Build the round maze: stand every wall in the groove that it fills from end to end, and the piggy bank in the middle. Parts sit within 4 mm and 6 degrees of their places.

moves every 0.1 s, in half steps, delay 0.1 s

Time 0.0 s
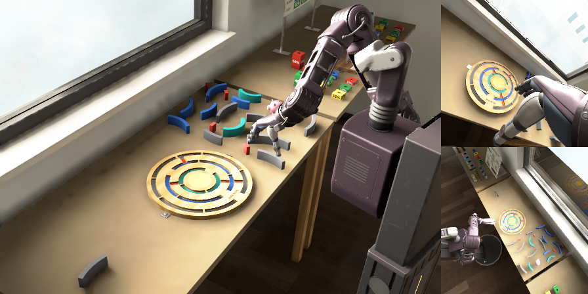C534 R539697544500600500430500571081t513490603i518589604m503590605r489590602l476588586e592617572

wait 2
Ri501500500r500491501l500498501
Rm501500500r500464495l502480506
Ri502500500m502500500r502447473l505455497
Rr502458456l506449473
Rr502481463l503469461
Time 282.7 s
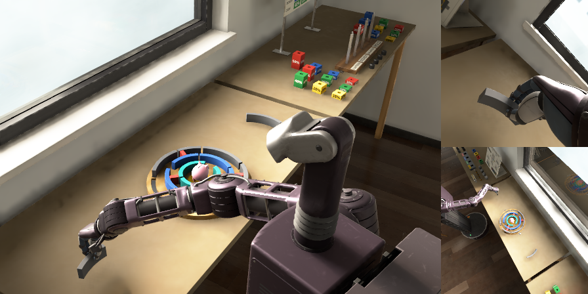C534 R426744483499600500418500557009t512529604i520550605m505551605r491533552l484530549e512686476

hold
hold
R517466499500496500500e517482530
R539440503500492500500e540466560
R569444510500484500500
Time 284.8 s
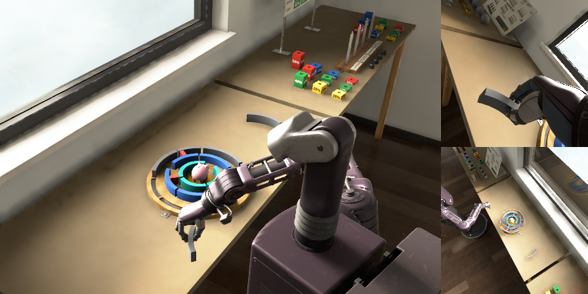C534 R489736492498600499400499506009t512529604i520550605m505551605r491533552l484530549e576675505

B500499500
B504496502
B510490505
B517483509
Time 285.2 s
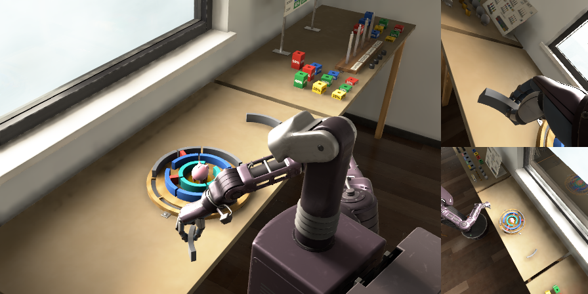C534 R489736493498600499400498506009t512529604i520550605m505551605r491533552l484530549e576675508

R498502504500500500500 B524476513
B530469516
B535464519
B539461521
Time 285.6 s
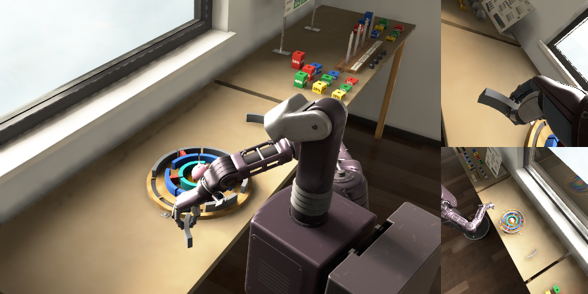C534 R485736509498600499400498501009t512529604i520550605m505551605r491533552l484530549e571675527

B543457523
B546454524
B547453525
B547453525
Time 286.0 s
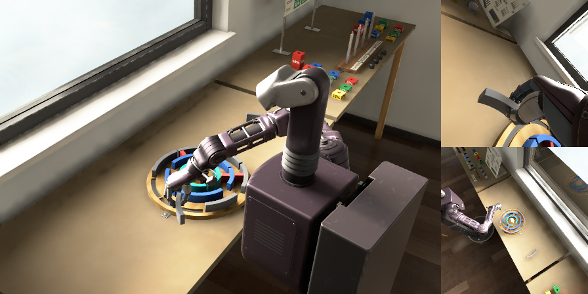C534 R476736532498600499400498494009t512529604i520550605m505551605r491533552l484530549e561675556

B547453525
B545455524
B542458523
B538462521
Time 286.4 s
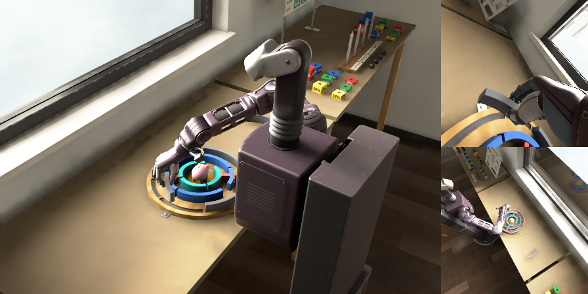C534 R466736554499600499401498486009t512529604i520550605m505551605r491533552l484530549e549675585

B533467517
B527473514
B521479511
B514485508
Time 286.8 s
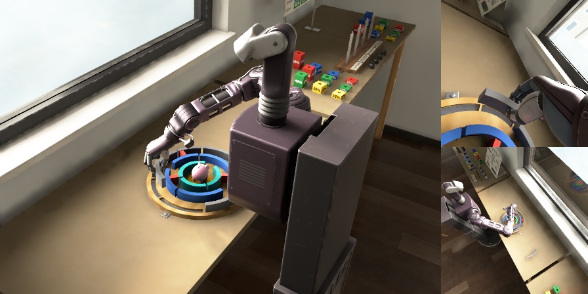C534 R459736568499600499402498481009t512529604i520550605m505551605r491533552l484530549e540675602

B507492504
hold
hold
hold
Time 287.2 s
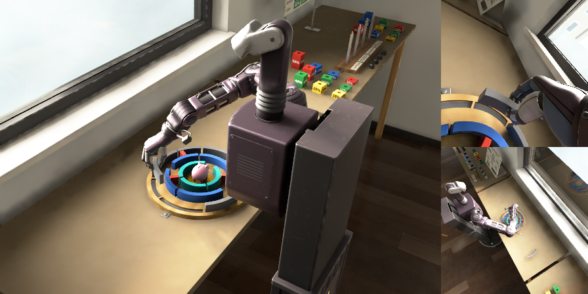C534 R458736569499600499402498481009t512529604i520550605m505551605r491533552l484530549e539675605

hold
hold
R489510501500498500500
R478518500
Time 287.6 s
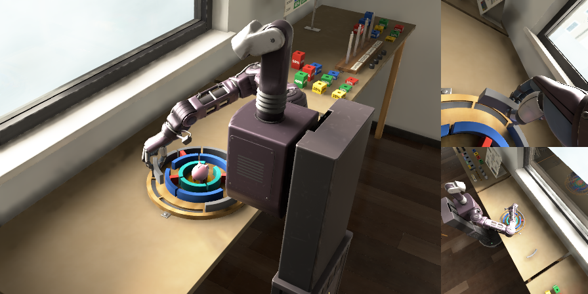C534 R457737570499600499402498480009t512529604i520550605m505551605r491533552l484530549e538676605

R479516499500498500500
R490508498
hold
hold
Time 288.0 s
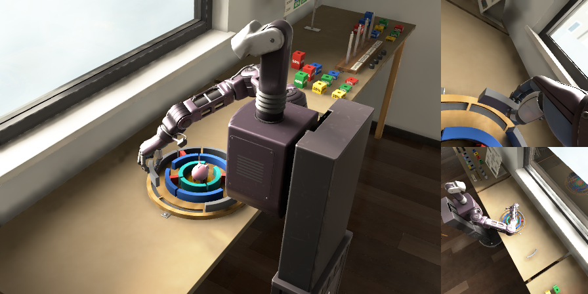C534 R454739570499600499402499479009t512529604i520550605m505551605r491533552l484530549e535677604

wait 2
R498500496
hold
R498498496
hold
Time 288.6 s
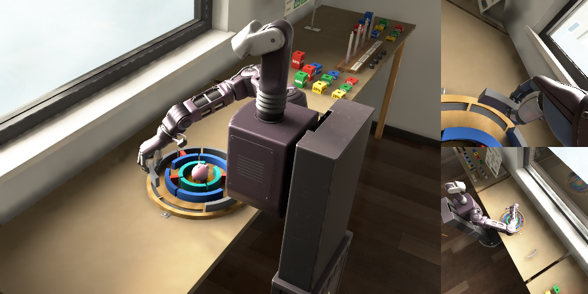C534 R454739570499600499402498479009t512529604i520550605m505551605r491533552l484530549e535677604

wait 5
R506506499501500502500
R509514500
R509514500
R504514500
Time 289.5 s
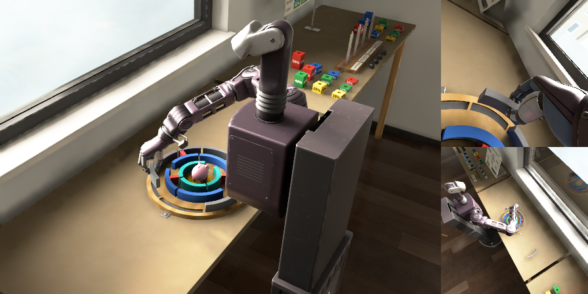C534 R455741570498600499402498479009t512529604i520550605m505551605r491533552l484530549e536678604

R502526499
R499538498
R501536497
R501524497
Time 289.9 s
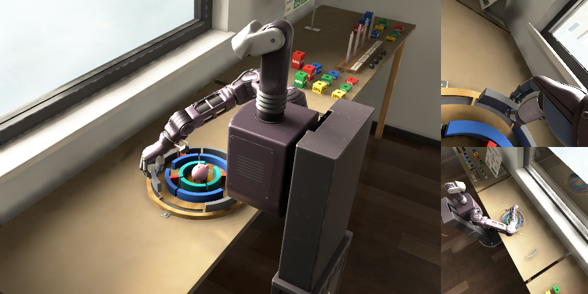C534 R455747570498600499402498479009t512529604i520550605m505551605r491533552l484530549e536682603

R501518497
R499514498
R499510498
hold
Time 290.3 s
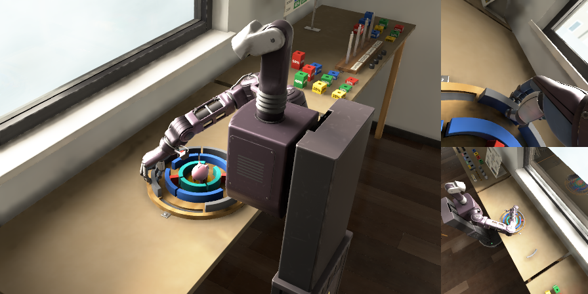C534 R455751570498600499402498479009t512529604i520550605m505551605r491533552l484530549e536683602

R501500497
R501500497
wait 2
R499502498t501508498i499496499m500496499
Rt500501500i500499500m500499500
Rt500498500i500502500m500502500
R501496497t500496500i500504500m500504500
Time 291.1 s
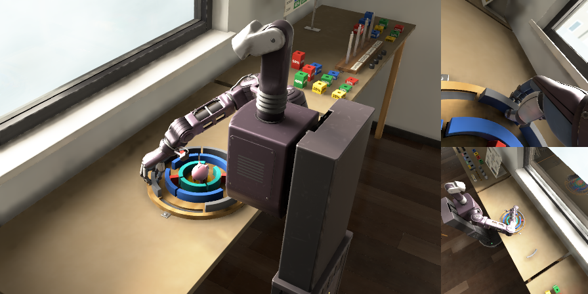C534 R455751570498600499402498480012t512527605i520551606m505552606r491533552l484530549e535684602

R501472497t500491500i500509500m500510500r500500501l500501500
R502448499500502500500m500507500r500500502l499501500
R509458509500508500500t501495500
R521480521500514500500l500501500
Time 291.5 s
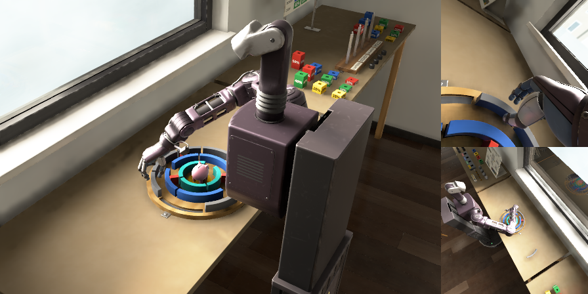C534 R456744571498600499402498482028t512519605i520559606m505560606r492533554l482531549e538680603

R539492539500524500500r500500501
R552492553500532500500r500500501l500501501e564488509
R558492561500536500500e568484508
R559492565500538500500
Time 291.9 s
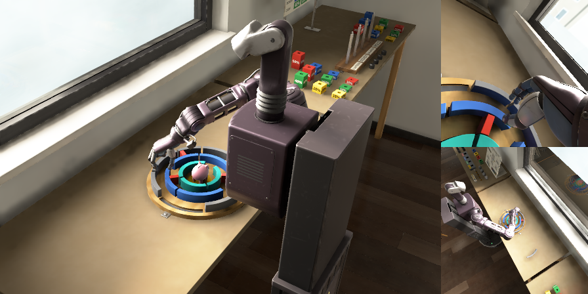C534 R466743582497600499400497503029t513519605i520560606m505560606r492533555l482532549e549678605

R559492565499540498500
R559492563501540497500
R559494563502540499500
R557494564500538500500
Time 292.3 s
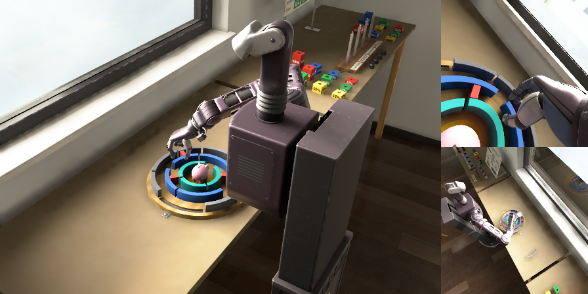C534 R478741595498600500405498531029t513518605i520560606m505560606r492533555l482532550e563675605

R559494563500538500500
R559494563502538499500
R559496563501538497500
R559496565499538498500
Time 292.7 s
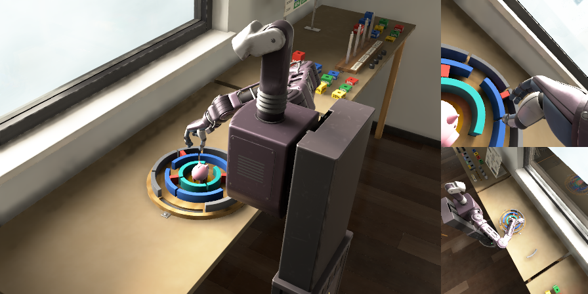C534 R491740609498600500417498556029t513518605i520560606m505560606r492533555l482532550e573671603

R559496565500540500500
R557498564502540499500
R558498566502538499500
R559498565500538500500
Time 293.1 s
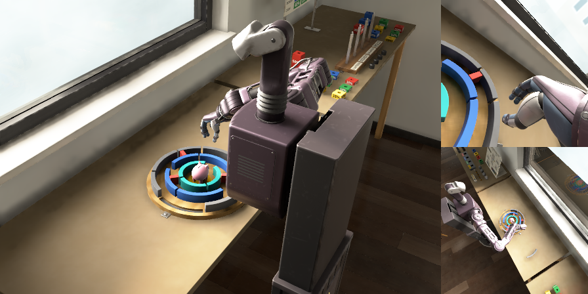C534 R503740623499600501436499577029t513518605i520560606m505560606r492533555l482532550e581668601

R559500563500538500500
R559502565499540498500
R559502565499540498500
R558502566502540499500
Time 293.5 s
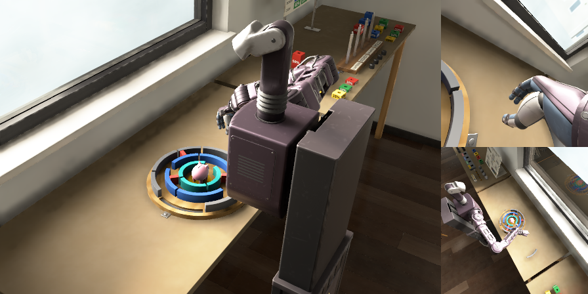C534 R516740637499600500460500592029t513518605i520560606m505560606r492533555l482532550e584665599

R557502564502538499500
R557504564500538500500
R559504563500538500500
R559504563501538497500
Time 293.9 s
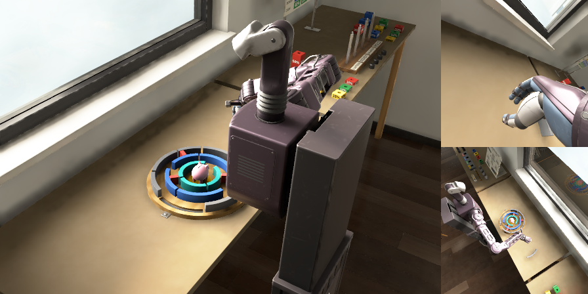C534 R529741651499600500487500599029t513518605i520560606m505560606r492533555l482532550e585665599

R559506563501538497500
R557506564500540500500
R557506564500540500500
R557506564502538499500
